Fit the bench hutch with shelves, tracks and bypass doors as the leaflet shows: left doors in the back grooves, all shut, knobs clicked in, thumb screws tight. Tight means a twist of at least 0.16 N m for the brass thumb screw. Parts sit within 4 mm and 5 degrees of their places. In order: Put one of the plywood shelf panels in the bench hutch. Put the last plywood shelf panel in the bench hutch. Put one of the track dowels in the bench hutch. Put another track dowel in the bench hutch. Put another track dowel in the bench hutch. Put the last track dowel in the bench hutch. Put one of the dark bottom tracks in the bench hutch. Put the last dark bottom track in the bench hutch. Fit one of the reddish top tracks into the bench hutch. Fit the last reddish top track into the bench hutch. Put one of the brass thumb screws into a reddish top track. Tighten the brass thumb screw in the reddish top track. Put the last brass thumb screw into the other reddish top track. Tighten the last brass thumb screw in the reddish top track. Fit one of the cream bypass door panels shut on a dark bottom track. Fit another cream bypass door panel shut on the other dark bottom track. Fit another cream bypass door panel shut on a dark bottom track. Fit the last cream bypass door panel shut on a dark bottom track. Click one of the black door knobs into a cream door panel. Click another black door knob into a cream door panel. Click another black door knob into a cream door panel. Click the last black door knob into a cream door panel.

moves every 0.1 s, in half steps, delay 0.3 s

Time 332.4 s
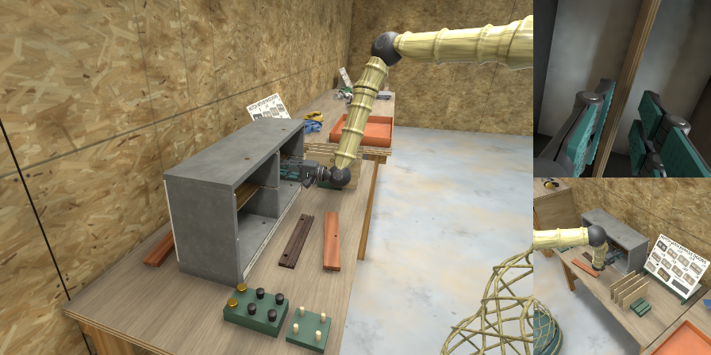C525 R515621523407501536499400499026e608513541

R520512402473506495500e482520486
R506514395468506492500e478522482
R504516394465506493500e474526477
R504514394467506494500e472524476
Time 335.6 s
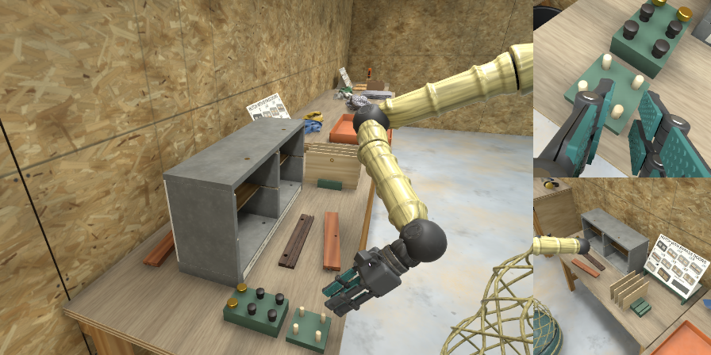C525 R536640375430572501501499600026e582565490

R500502500
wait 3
R490508502499500502500
R480518503
R474524502
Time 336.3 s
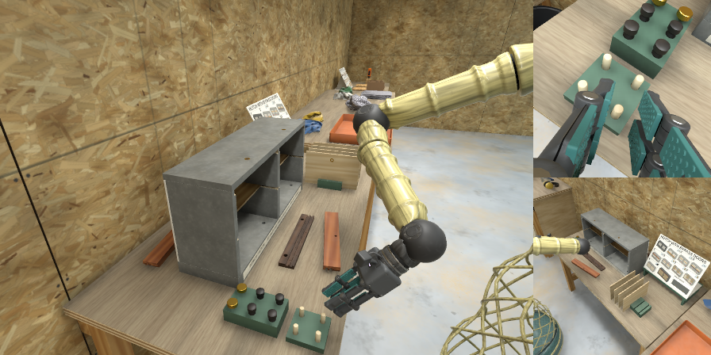C525 R536640375430572501501499600026e582565491

R473526499
R475526500e502512492
R479522500
R488512501
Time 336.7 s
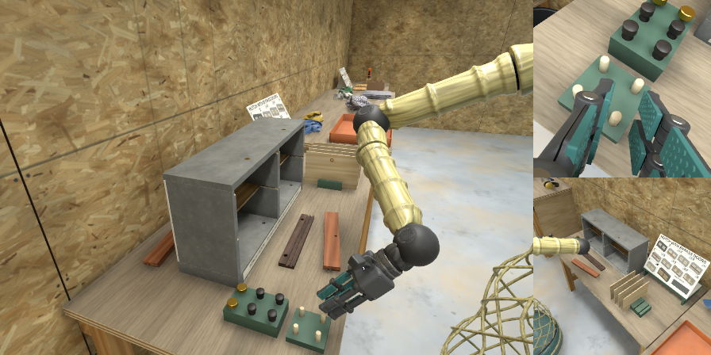C525 R531644376430571501502500600026e582566489

hold
hold
R500500500500500500474
hold
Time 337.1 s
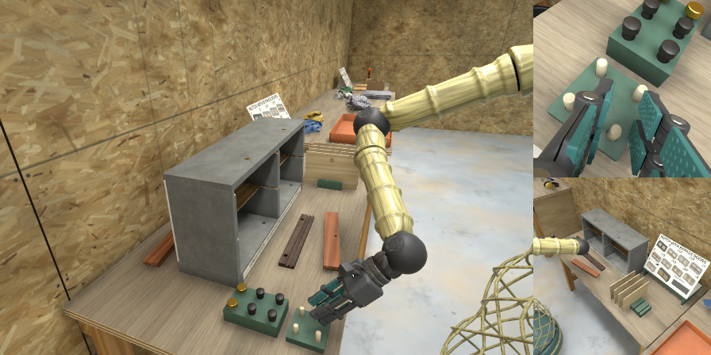C525 R528648376430571501502500600026e582568489

hold
hold
hold
hold
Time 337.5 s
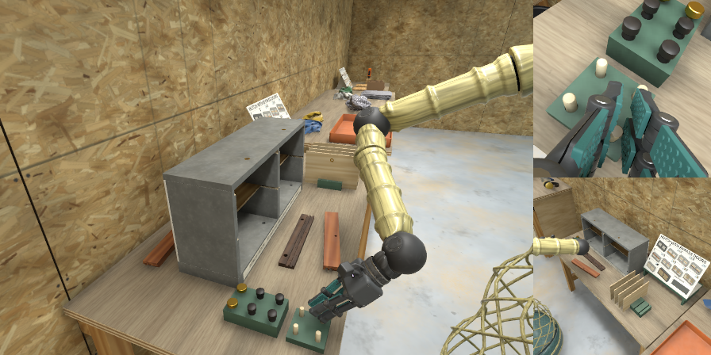C525 R528648376430571501501500600011e582568489

R500476500
R500454509503500504500
R500456547508502511500e505474534
R500472586514502521500e521480559
R499484608515500524500e531480570
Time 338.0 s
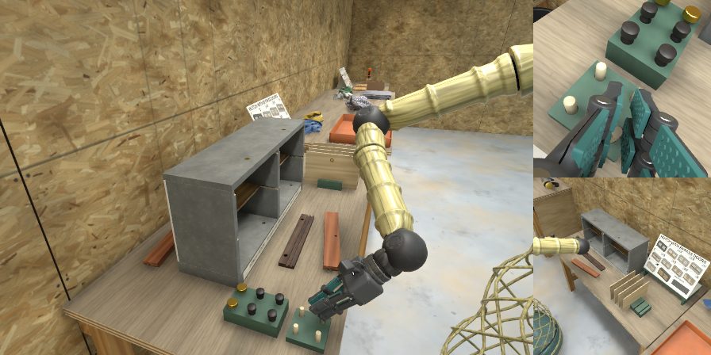C525 R528643377429570501501499600011e581564490

R499490613515500524500e533478574
R497494612511500522500e539478577
R497494612509500518500e546476581
R497494614504498514500e552472582
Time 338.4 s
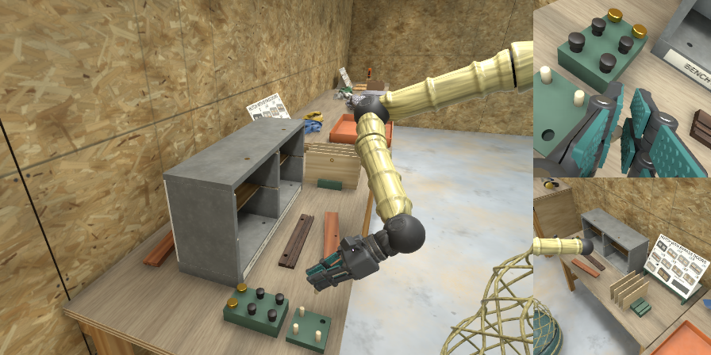C525 R528639398419558508502490599011e587560504

R497494612502498510500e557468584
R497494612499496506500e562462585
R494494610498496504500e565460582
R495490613496498500500e569456579
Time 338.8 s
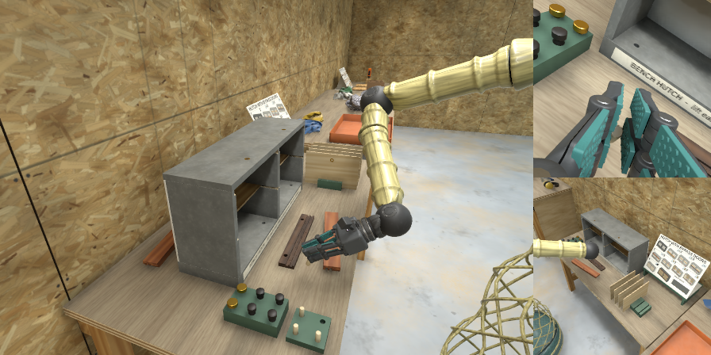C525 R527637422413549509503487599011e597554522

R497490609495500497500e569454575
R493486607494500494500e568452568
R490484608495502493500e567448562
R493480612494504490500e568448556
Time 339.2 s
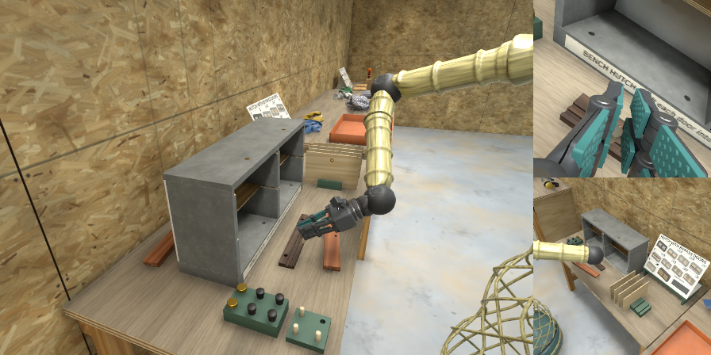C525 R526636446413549506501490599011e612544539

R494480610494508490500e564450550
R494480610496510491500e558458540
R493482607497512489500e552458534
R493484607497516489500e546460529
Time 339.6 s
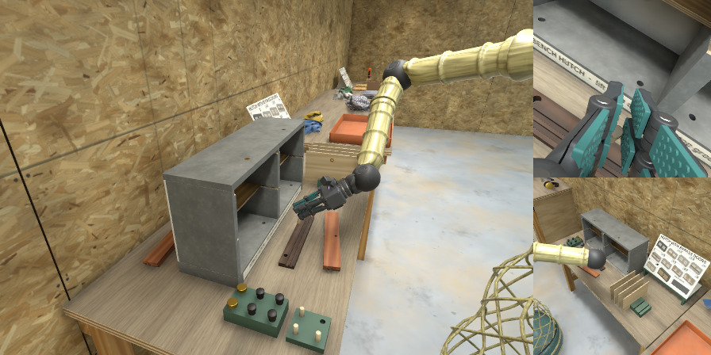C525 R524632470416554506504494600011e626534551

R493486612497520489500e543464525
R496492611497522489500e539472521
R496496611498522490500e531480514
R496502611497524492500e526484511
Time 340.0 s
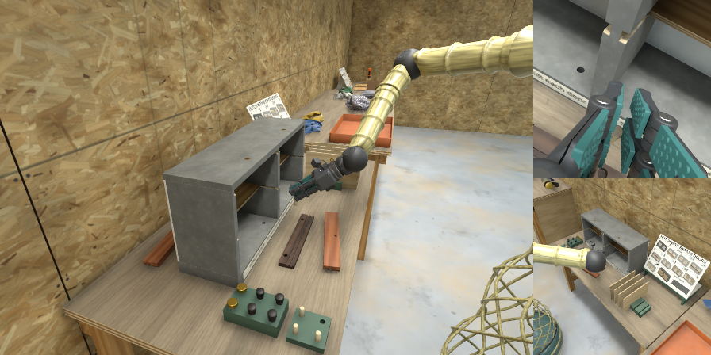C525 R522629494422561514515496599011e637526558

R497508612497526492500e522490509
R499516608497528494500
R499518608495528493500
R499522608495528493500
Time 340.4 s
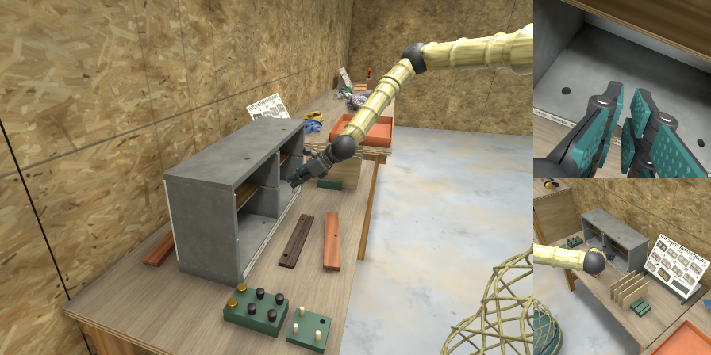C525 R522629518429566525531497595011e643522561

R499526604496528495500e500504500
R501524584497524496500e503514499
R501518562497518496500e496506498
R500508534498510499500e498502499
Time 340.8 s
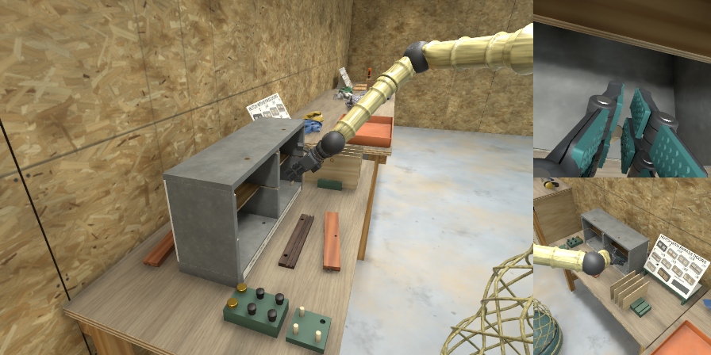C525 R521634541439570536550499587011e644521561

Re500502500
hold
hold
hold
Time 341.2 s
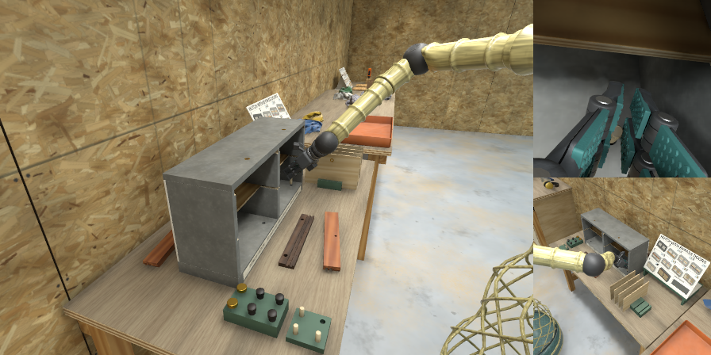C525 R521637550443572540557500582011e644523561

hold
R501498498
hold
R501496498
hold
R501498498
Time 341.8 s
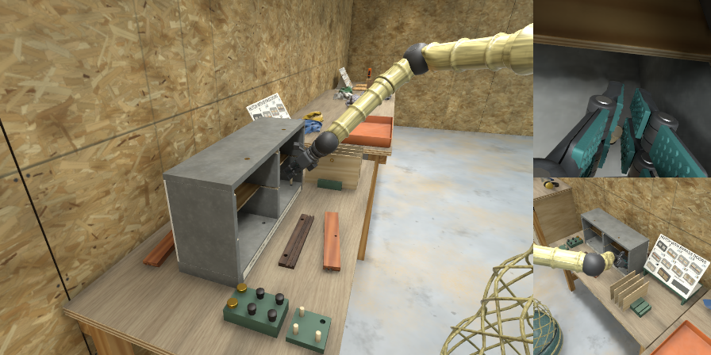C525 R521637550443571540557500582011e644522561

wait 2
R501506498504500500500
R500512500
R500514500504500500500
R501512498
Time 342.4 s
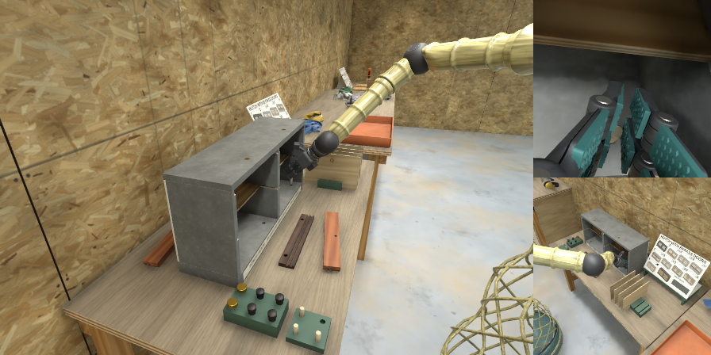C525 R521637550443571540557500582011e644523561

R501514498
R501516498
R501522498
R501524498
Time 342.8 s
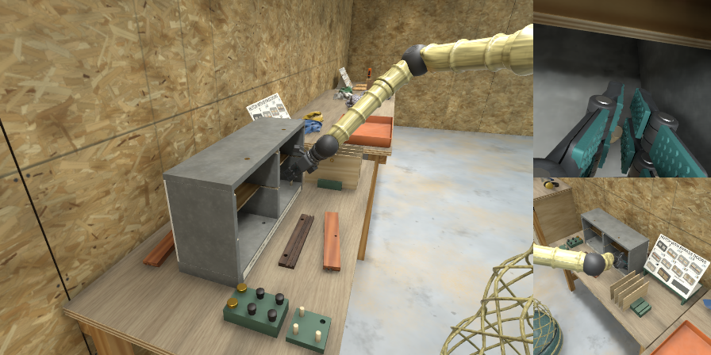C525 R522640550443570542557497582011e642524560

R501516498
R501504498
hold
hold
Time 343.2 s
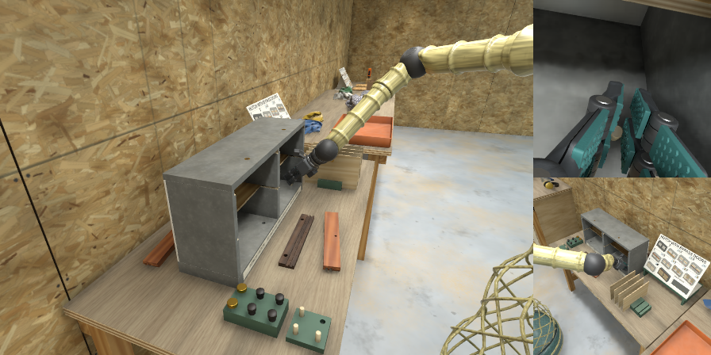C525 R521644550443570542557497582011e641526559

R501502498500500500514
hold
hold
hold
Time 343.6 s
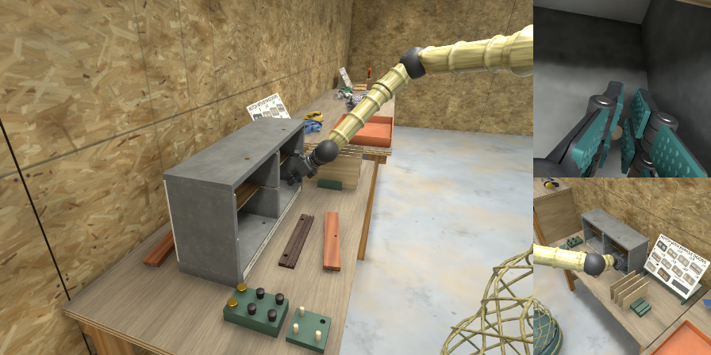C525 R522644550442570542557498582012e641526559

R506492494
R516472486
R526452473e529480513
R531446455e534484513
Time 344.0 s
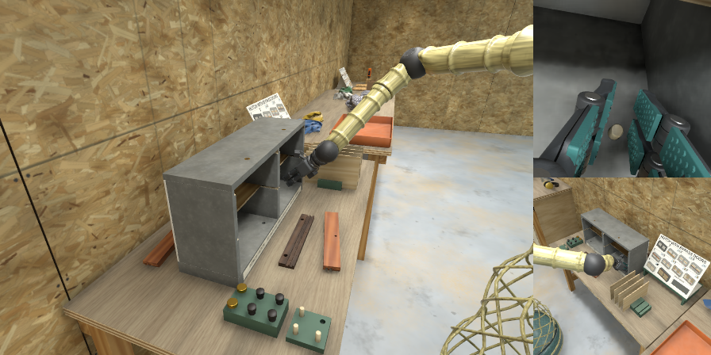C525 R522644550442570542557498582024e641526559

R522458433e515492506
R506482411501500498500e479498493
R497498399e457510484
R493502392501498498500
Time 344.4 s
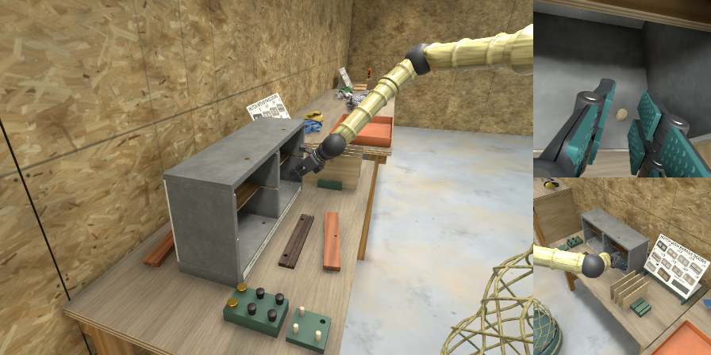C525 R528634540442570542557498582025e647522562

R496502392501496498500
R496500392501496498500e443512475
R495502393501496498500e444516473
R494504391501494498500e442516469
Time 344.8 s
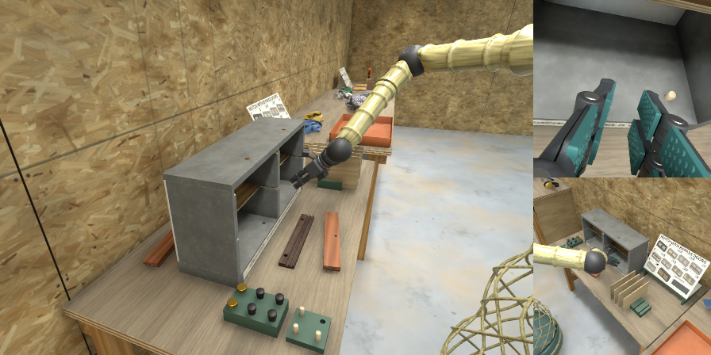C525 R527634518443571542556497583025e636524557

R495504389501494498500e439516466
R499504391501492498500e439520461
R498504393498490499500e445520462
R500502394498490499500e447516463
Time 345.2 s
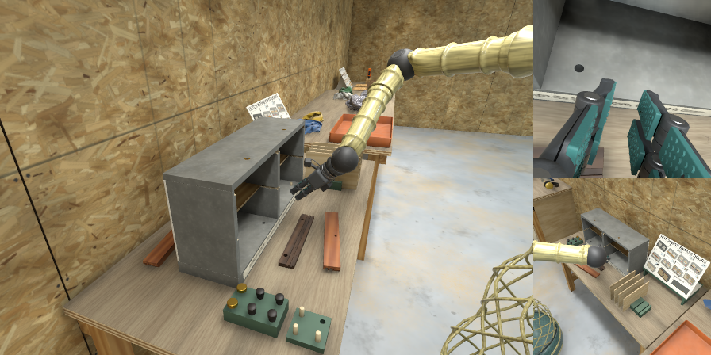C525 R526635495442571540552495585025e624528551

R500502394498488499500e444516457
R500502394499486497500e445516455
R501502392498484499500e447516454
R502502393498484499500e450518453
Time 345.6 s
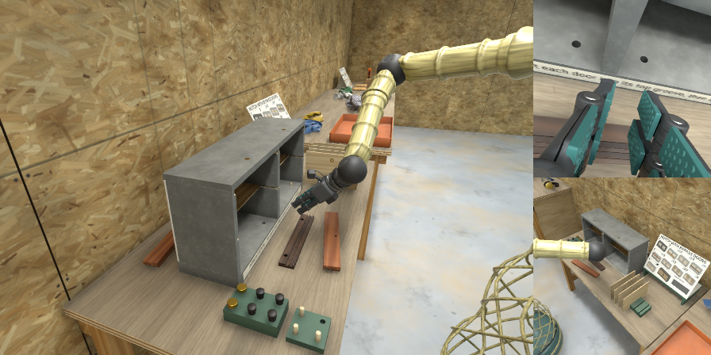C525 R526636472439572535546496589025e612532542

R502502393498484499500e451518451
R500500394498484499500e450516449
R502500393497484501500e453518448
R504500394497484501500e454516446
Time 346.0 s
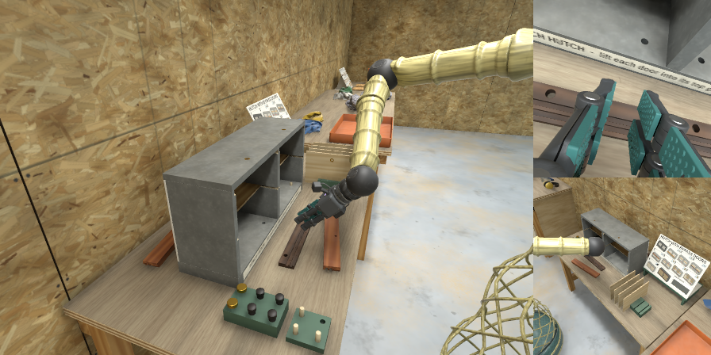C525 R527636449437573527535496594025e600535532

R504500394497484501500e454516442
R503500391497486501500e454520437
R505502392497488501500e456522434
R504502394498488499500e458522430
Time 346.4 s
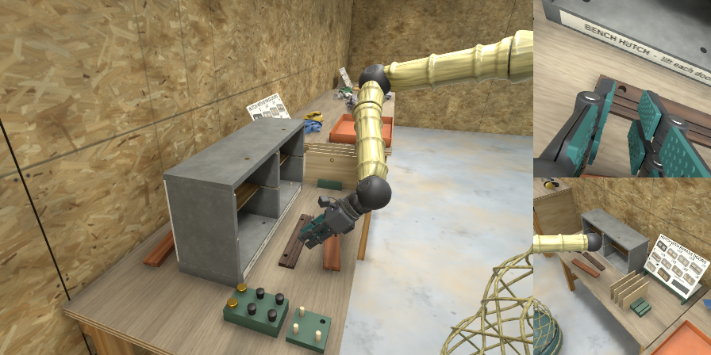C525 R527636426434573518524498597025e590539520

R504500394499488502500e459520428
R506502395499490502500e461522425
R507504393499490502500e464524422
R506506395499490502500e467522421
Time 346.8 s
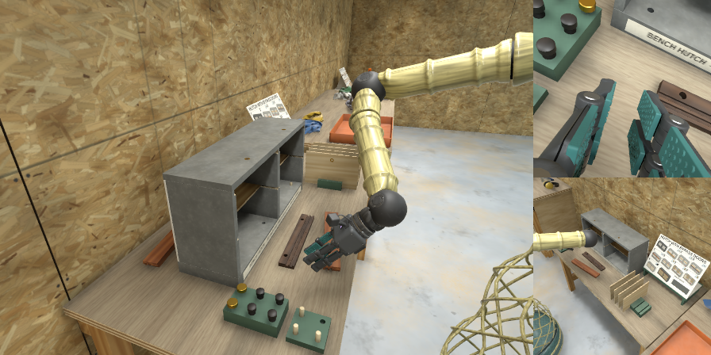C525 R528637403432572511515499599025e581544505

R509508394499488502500e471524419
R508508395499488502500e473522418
R509508405499490502500e478520425
R505506426500492500500e486518441
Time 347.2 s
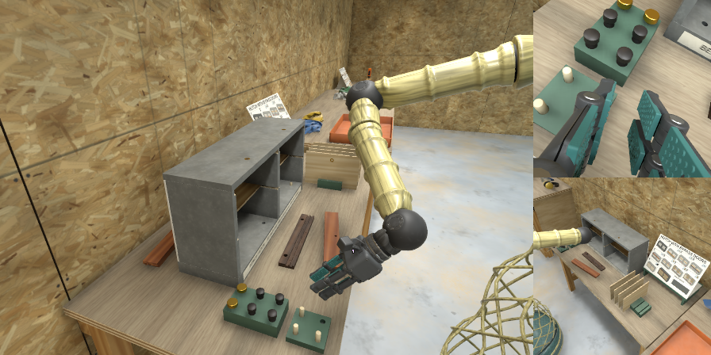C525 R530638380431572506508499600025e573549487

R505504453e492510464
R501500480
hold
hold
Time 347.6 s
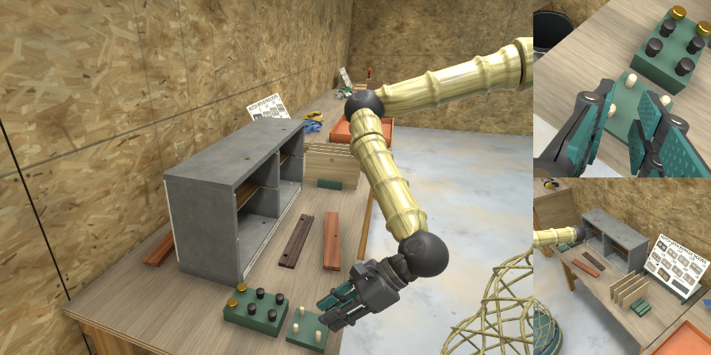C525 R531640364430572502502499600025e570552474

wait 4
R499502502
R500502504
hold
hold
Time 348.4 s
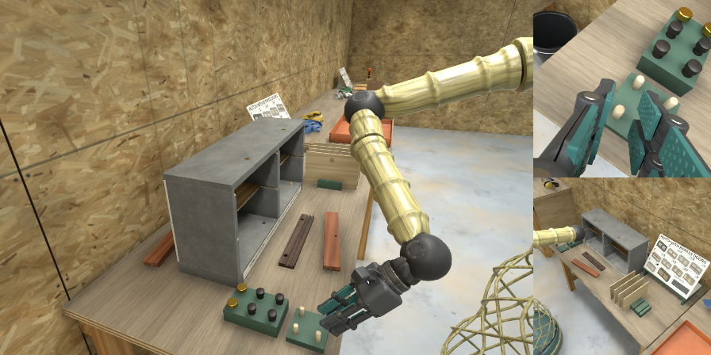C525 R531639363430572502502499600025e570552474

R499500497
hold
R491508500499498502500
R481518501
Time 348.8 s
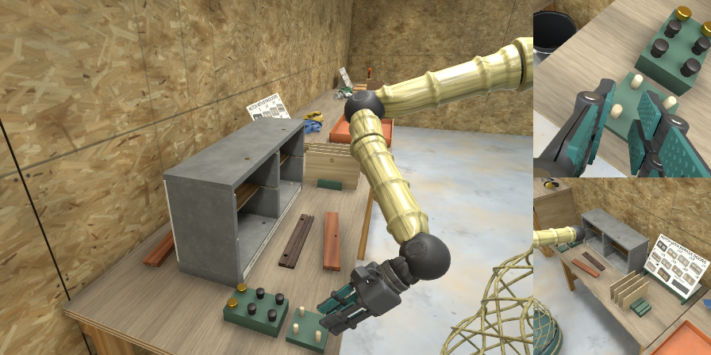C525 R531640364430572502502499600025e570552474

R475524500
R473526499
R475526500
R478522502
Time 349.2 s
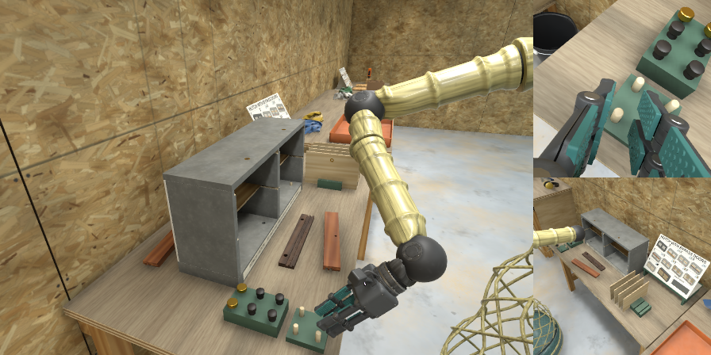C525 R528642364430571501501500600025e570553473

R488514501e504512500
R496504500
hold
R500498500500500500475
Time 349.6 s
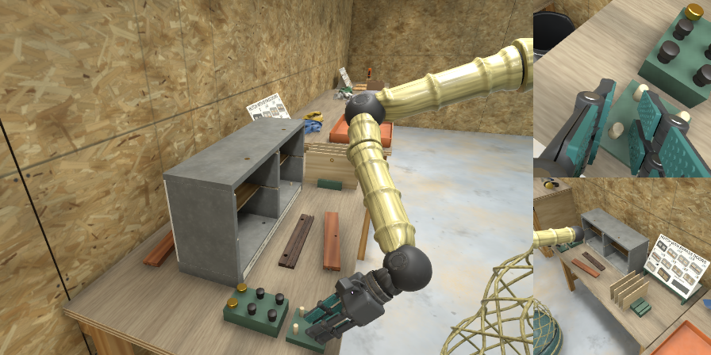C525 R523647364430571501501500600025e570555472

hold
hold
hold
hold
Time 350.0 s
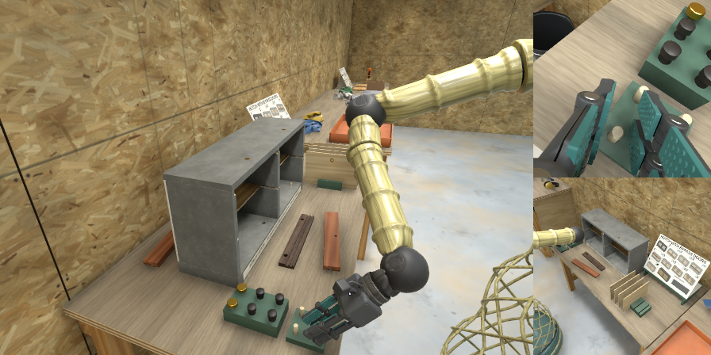C525 R523648363430571501501500600020e570555472

hold
R500478500
R501456507
R502454539500502500500e503470542
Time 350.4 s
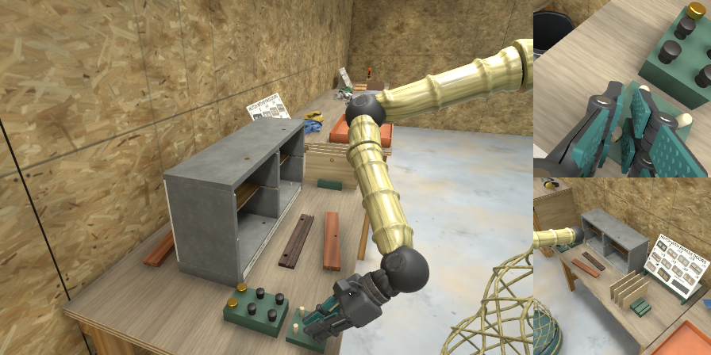C525 R523648364430571501501500600011e570555472

R504466574502504501500e514472568
R504474595502504501500e521470584
R505480602501504498500e525468586
R505484602501504498500e530470588
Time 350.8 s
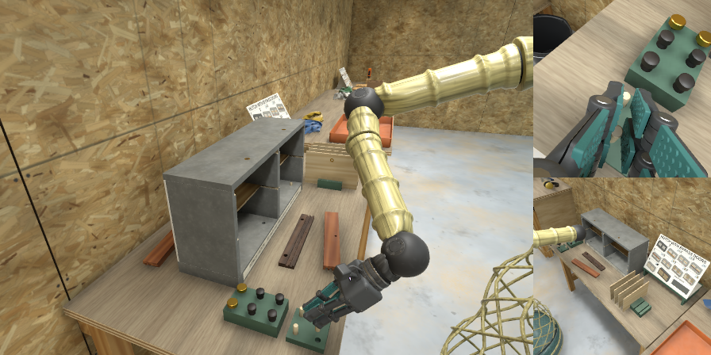C525 R523639372429571502503499600011e571549481

R505484602502504501500e534470586
R504486604502504501500e538472581
R501488605503504499500e542468583
R502492607503504499500e547472582
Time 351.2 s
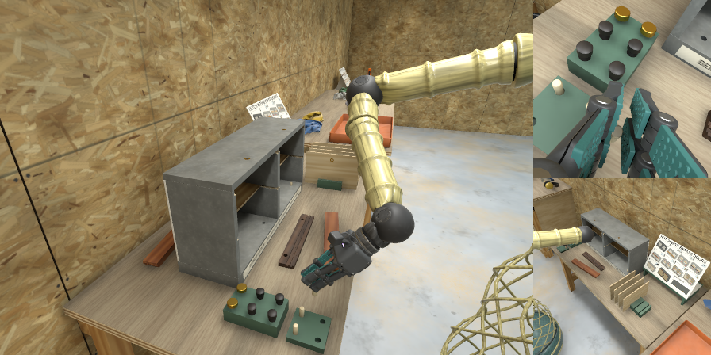C525 R524635394430571505505499600011e577542500

R503494606e552472582
R501494605500502500500e555472579
R499496604e557472573
R502500603e560476570
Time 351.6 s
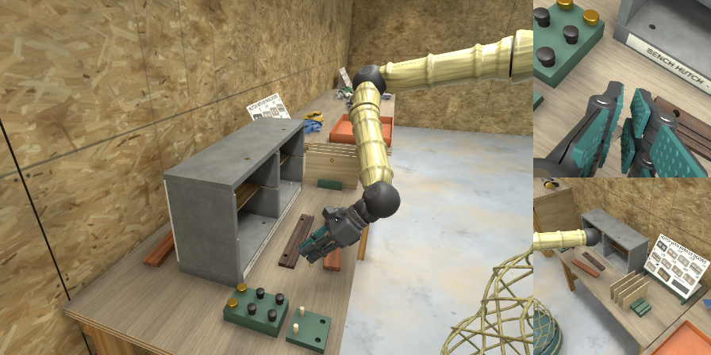C525 R525633417430571507507497600011e587536517

R501500605500502500500e562476567
R499500604e564478563
R500502606501502498500e564476559
R501502605e566480555
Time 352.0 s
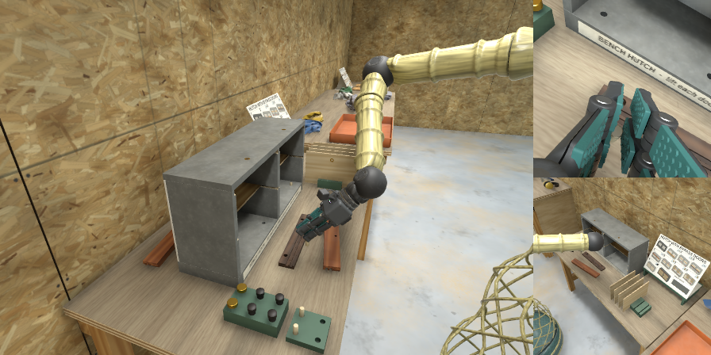C525 R525633439430571507508498600011e600530533

R499498604
R499498606
R497496605500502500500e567480544
R493494603
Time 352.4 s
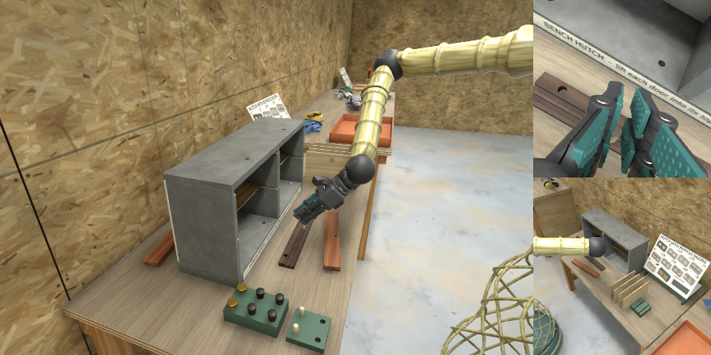C525 R525633462431572508509498600011e614526545

R487494602499502502500
R470496595499502502500
R451500585499504502500e516492508
R431510558e481502490
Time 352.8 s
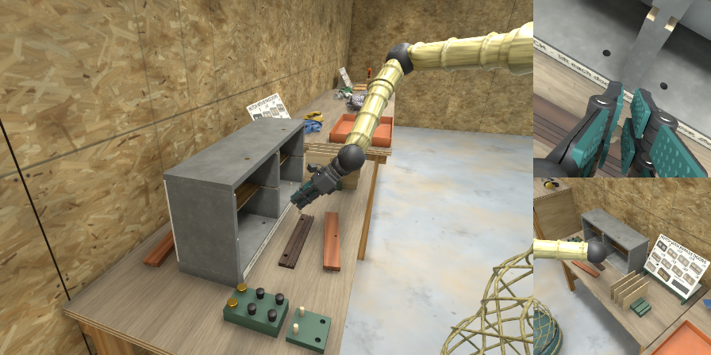C525 R523632485431571509510498599011e628521554

R417518533498502499500e456504477
R424518512
R441514500
R471508496
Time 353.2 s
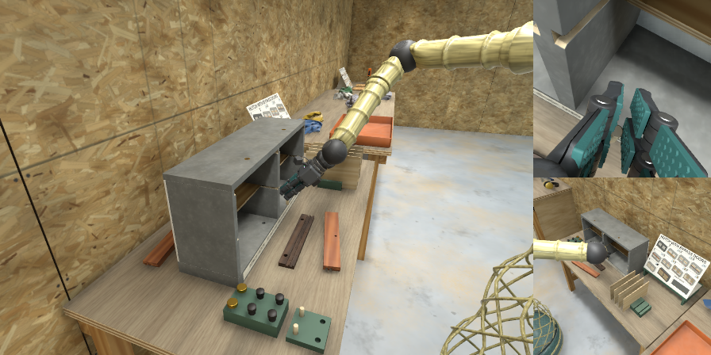C525 R509635499430571509512500599011e625520552

R492502494
R500498496
hold
hold
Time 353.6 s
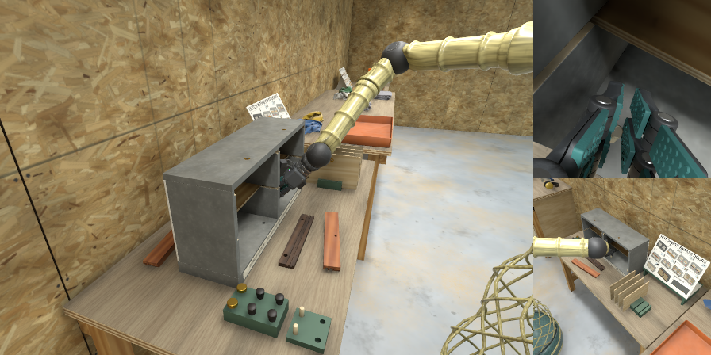C525 R501637499431571509512500599011e619521549

hold
R500506500
R500512500497500501500
R500514500
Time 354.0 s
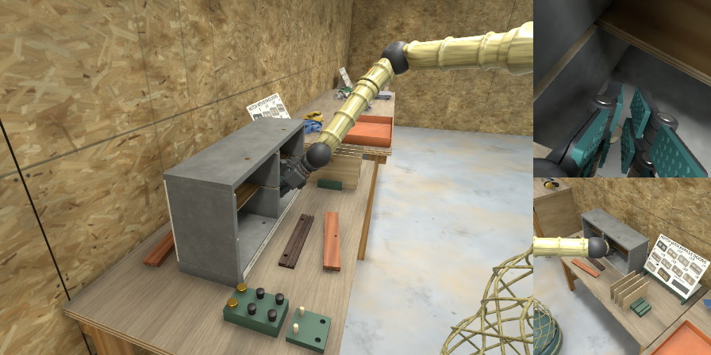C525 R501637498430571509512500599011e618521548

R500512500
R501514498
R501518498
R500524500e501520498
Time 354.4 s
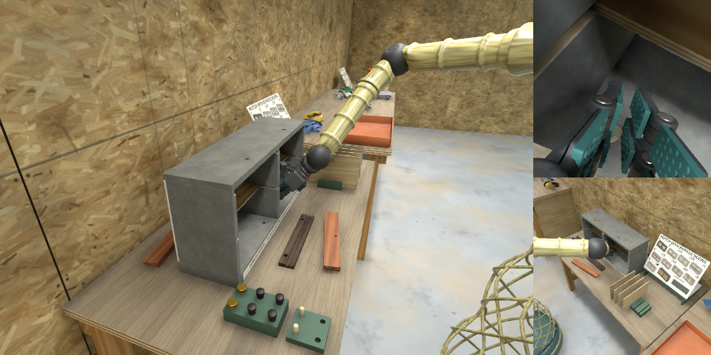C525 R501639499430571508512501599011e618523548

R500524500
R501514498
R501504498
hold
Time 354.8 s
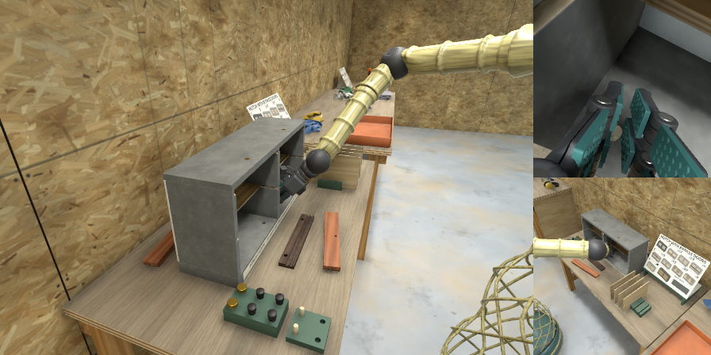C525 R501644499430571508512501599011e618526547

hold
R501502498500500500514
hold
hold
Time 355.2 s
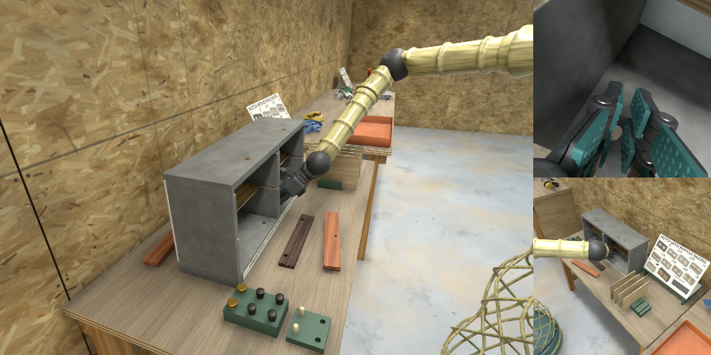C525 R501644499430571508512501599011e618526547

R500504500
R507492499
R522474498
R541454495
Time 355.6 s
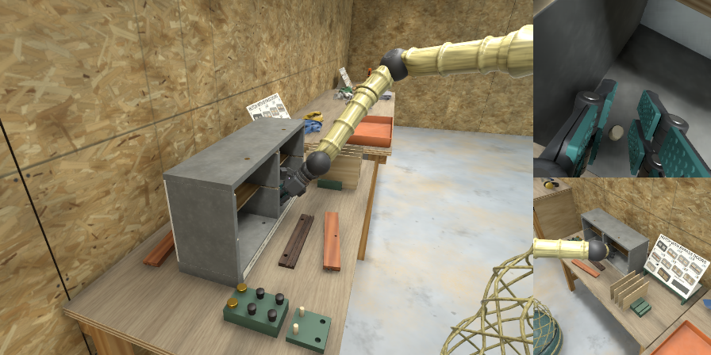C525 R501644498430571508512501599024e618527547

R559446495e552468534
R569460480501498498500e550482529
R576486459499496497500e541496521
R565504433e512512504
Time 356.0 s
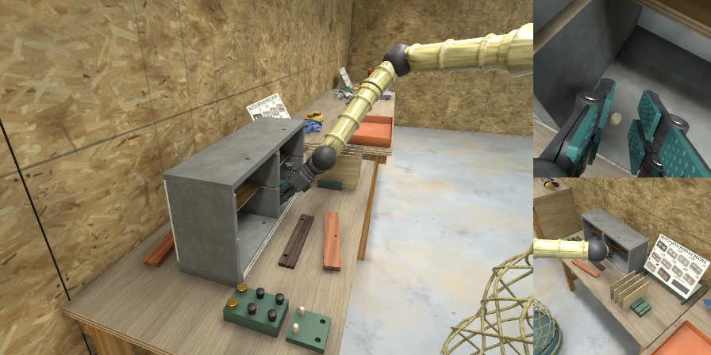C525 R509636498430571508512501599025e625521552

R543512410500496500500e481524488
R521508396e457522475
R512510391501498498500e442524465
R505506392500498500500e439522461
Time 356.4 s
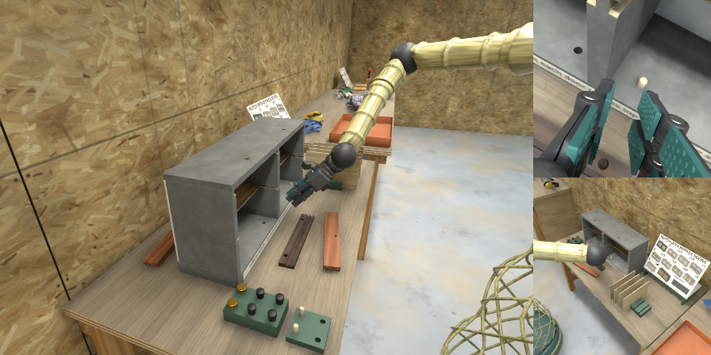C525 R522635485430572506510501600025e628523554

R502506390500496500500e436526455
R502502390e434526449
R500500389502498501500e433524447
R500498389502498501500e433524442
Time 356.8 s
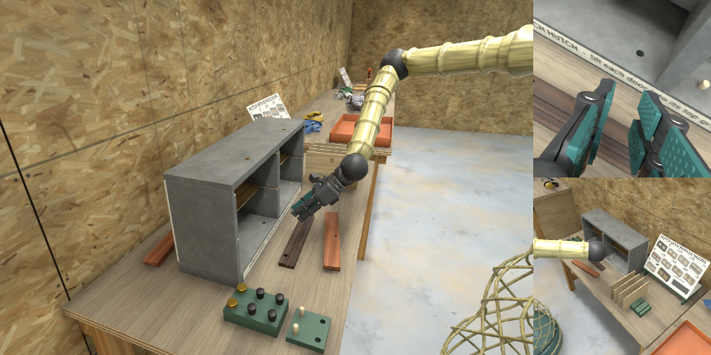C525 R524637462431572505508501600025e615528545

R502498390500496500500e437524440
R503498391e439524436
R503498391499498502500e439526432
R502500390501498503500e441528428
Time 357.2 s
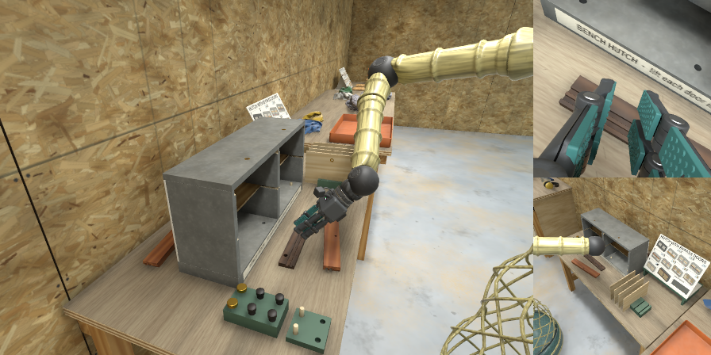C525 R524637438430572504506500600025e601533533

R501500392e443526424
R501502392500498500500e445526419
R499506391e449528417
R496508392500496500500e453528414
